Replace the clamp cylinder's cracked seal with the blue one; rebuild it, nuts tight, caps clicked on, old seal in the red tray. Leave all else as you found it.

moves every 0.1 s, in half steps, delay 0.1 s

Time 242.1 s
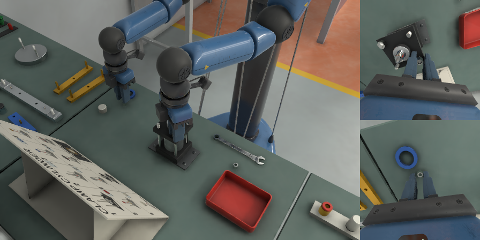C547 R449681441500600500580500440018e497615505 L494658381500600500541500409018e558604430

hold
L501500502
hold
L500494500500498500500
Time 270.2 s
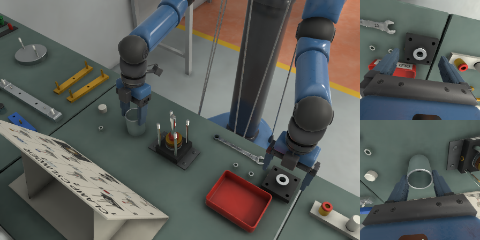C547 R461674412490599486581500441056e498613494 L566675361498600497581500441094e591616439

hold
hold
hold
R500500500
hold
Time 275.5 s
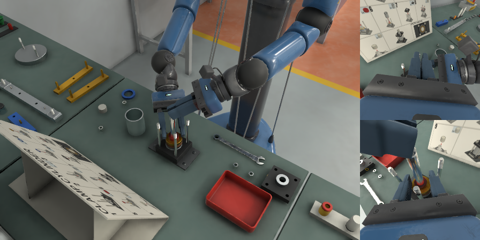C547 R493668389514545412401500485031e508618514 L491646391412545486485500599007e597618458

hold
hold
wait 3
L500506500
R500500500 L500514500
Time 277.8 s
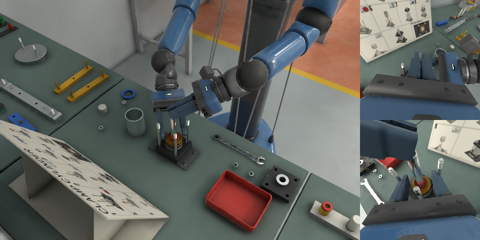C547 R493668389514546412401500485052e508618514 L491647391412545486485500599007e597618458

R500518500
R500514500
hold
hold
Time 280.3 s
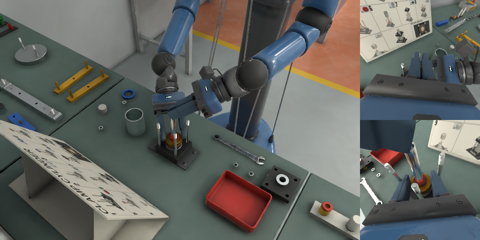C547 R493671389514546412401500485047e508618513 L491647391412545486485500599007e597618458

hold
hold
hold
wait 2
L525500505
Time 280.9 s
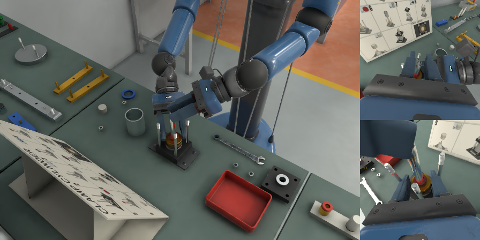C547 R493671389514546412401500485047e508618513 L491647391412545486485500599024e597618458

L549502508500500500528
L566498511
R503496501 L573496512
R500486500 L559506510
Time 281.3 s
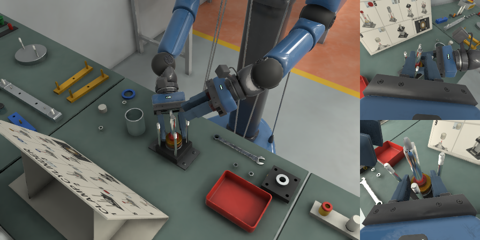C547 R493670389514546412401500485047e508618513 L505647393412545486485500599024e603618466

R500474500 L537520506
R500456500 L517550502
R500440500 L504578500
R500426500 L495588498
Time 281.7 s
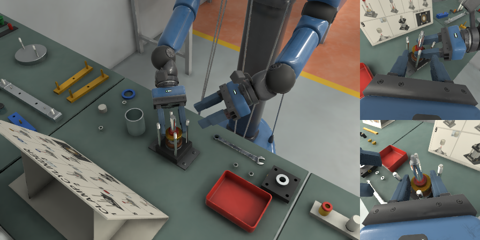C547 R493661389514546412401500485047e508618516 L510658394412545487485500599052e604618469

R500420500 L486586498
R501424502 L474566498
R503430505 L463540494
R508434520 L461518493
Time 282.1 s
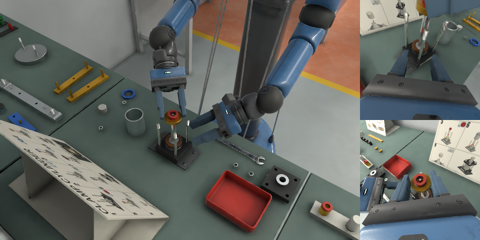C547 R493644390514546412401500485047e509618518 L504672393412545486485500599052e600618462

R515442537 L466504495
R525454561 L481498498
R534472579
R533508577 L501498502
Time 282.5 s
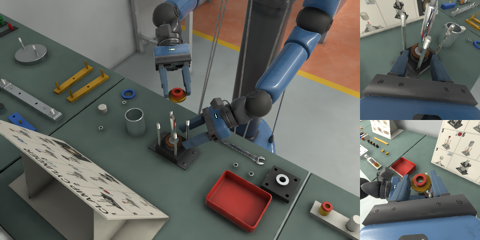C547 R498635403514546412401500485047e513618530 L499673392412545486485500599052e598618459

R527544565
R518578544
R509602527
R506614517
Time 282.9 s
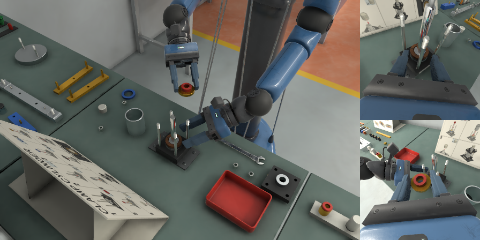C547 R503650413514545412401500484047e516616542 L499673393412545486485500599052e598618459

R506616515
R506608515
R505594513
R503574510
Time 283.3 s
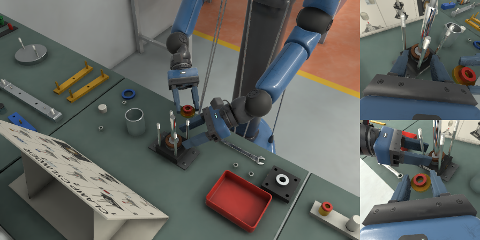C547 R504674416514545412401500485047e515617539 L499673392412545486485500599052e598618459

R501554506
R500534504
R500520500
R500508500
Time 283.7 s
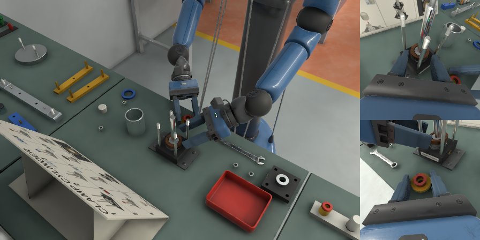C547 R504683417514546412401500485047e514617536 L499673393412545486485500599052e598618459

hold
hold
hold
R500500500500500500519 L490500498
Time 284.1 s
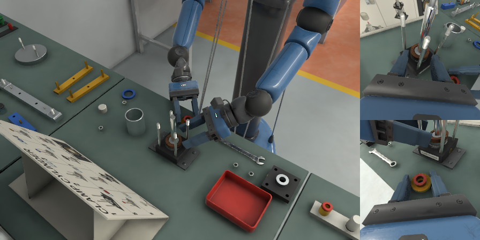C547 R504684417514546412401500485047e514617536 L499673393412545486485500599052e598618459

L479500495
L472498494
L471500497
L473500496
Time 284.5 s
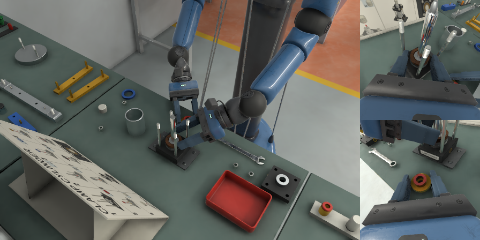C547 R504684417514546412401500485059e514617536 L494673392412545486485500599052e595618456

L479498498
L486498498500500500460
L495500498500500500460
L500500500500500500460
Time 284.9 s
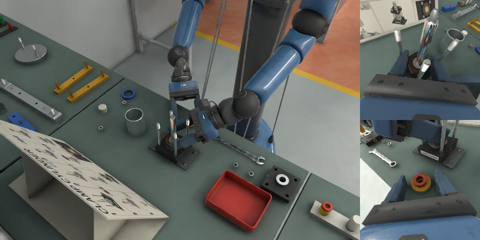C547 R504684417514546412401500485066e514617536 L490673391412545486485500599052e593618454

hold
hold
L500500500500500500490
L500500500500500500490
L500500500500500500490
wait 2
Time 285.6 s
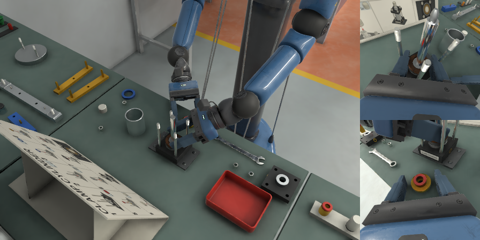C547 R504684417514546412401500485066e514617536 L490673391412545486485500599048e593618454

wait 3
R500482500 L502486499
R497462504 L502472499
R484452513 L501454502
R467450524500500500504 L499438503
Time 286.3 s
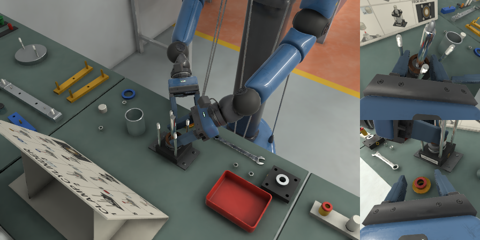C547 R502677418514546412401500485066e516617539 L491667391412546486485500599048e594618456

R444454540 L498424501
R422462554 L500416500
R407476564 L503412496
R400492567 L509414491500500500500
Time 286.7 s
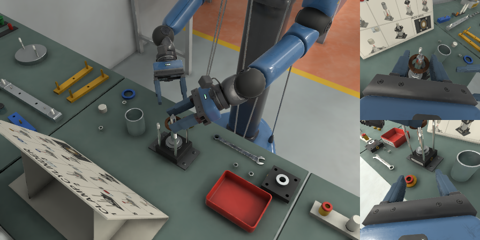C547 R486669430514546412401500484070e525615541 L491649391412546486485500599048e596618458

R397510567 L519416479501498497500
R398526564 L529418465503498492500
R400534563 L545428448503496489500
R403534561 L560444433503496489500
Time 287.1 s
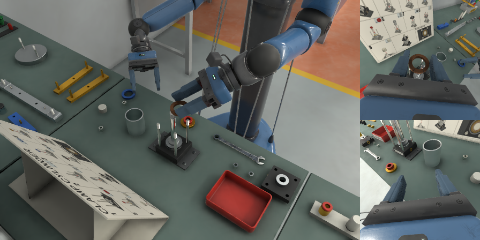C547 R464673445514545412401500484070e523617529 L498631383415550485482499598048e594618455

R418528551 L571468423503496489500
R439522538 L578488415503494487500
R468514521 L578504415501494488500
R490504507 L575518419501496488500
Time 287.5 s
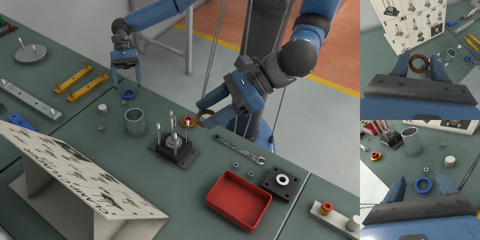C547 R450678454514545412401500484070e513618523 L514627366420557483479499598048e592617446

L565544430503494487500
L552570444503494487500
L540594459503494487500
L527608470503494487500
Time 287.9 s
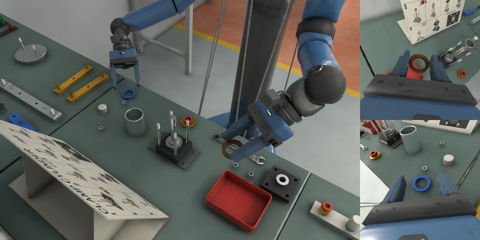C547 R450678454514546412401500484070e513618523 L527642353426565482475499597048e592616439

L524614476501494488500
L523612479501492488500
L519594481502494490500
L515568485501496493500
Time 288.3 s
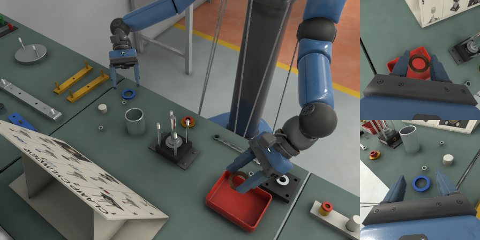C547 R450678454514546412401500485070e513618523 L531665348432571480471499596048e591615437

L510536493
R500500500
hold
hold
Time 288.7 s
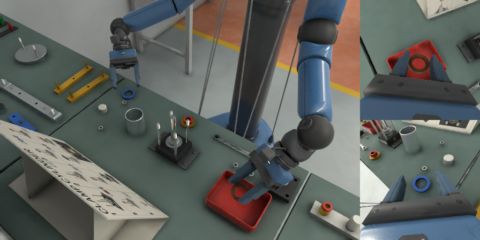C547 R450678454514546412401500485070e513618523 L533670347434572479470500595048e591615436

hold
L500500500
R503502496 L500508500
R503510489 L499520498
R504516487 L499526498
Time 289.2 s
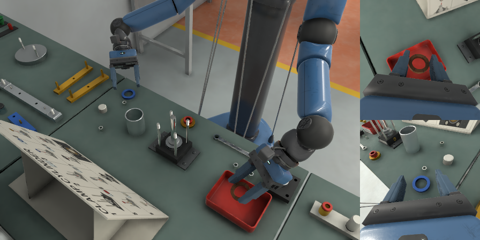C547 R451678453514546412401500485070e512618523 L532671347434572479470500595048e591615435

R503520489 L500528500
R502520495 L500528500
R501516497 L500526500
R500510500498500501460 L501522502
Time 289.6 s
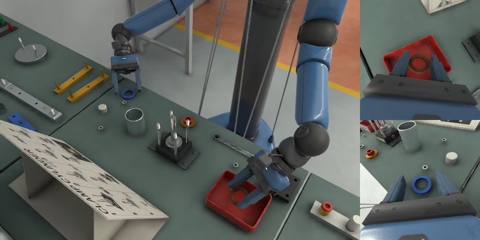C547 R451683451514546412401500484070e510618523 L532678347434572479470500595048e591614433

R500504500498500501460 L501518502
R500502500500500500460 L500512500
hold
R501500502500500500460 L500500500
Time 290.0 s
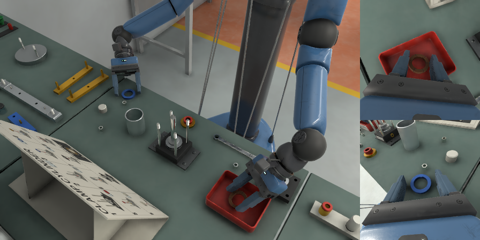C547 R451684451514545412401500484055e510618523 L532682347434572479470500595048e590614432

R501498502500500500460
R500498500500500500490
R500500500500500500490
R500500500500500500490
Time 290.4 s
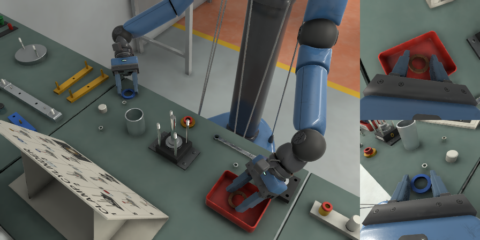C547 R451684451514545412401500484048e510618523 L532681347434572479470500595048e590614433

hold
hold
hold
hold
L500500500500500500512
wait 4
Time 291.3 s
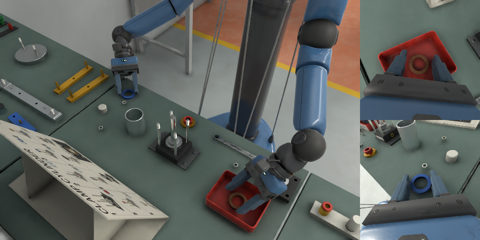C547 R451684451514545412401500484048e510618523 L532682347434572479470500595060e590614432

hold
R506482495 L505484502
R512464485 L508466503
R523450466 L509454504
R536440448 L511450508
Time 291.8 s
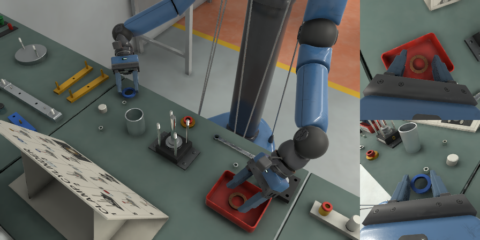C547 R453679448514546412401500485048e514618524 L533677347434572479470500595060e591615435

R547436433 L507450519500502504500
R553436423 L500454534498506510492
R556434417 L489460557496510518500
R557432414 L483468581495512525500
